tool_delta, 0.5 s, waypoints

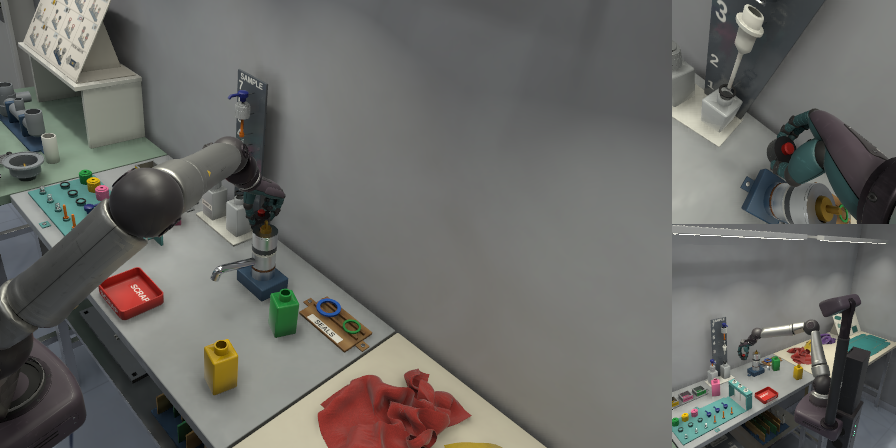R -90 720 1074, -1 100 0, 66 0 75, 32, tips 16 25 124, 24 71 125, 6 72 125, -10 43 56, -22 42 51. Base. Camera 857, 7 55 83, 99 -13 0

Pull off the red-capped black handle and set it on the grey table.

R521514611500499532485t506548474i497474491m500473488r500500500l500500500
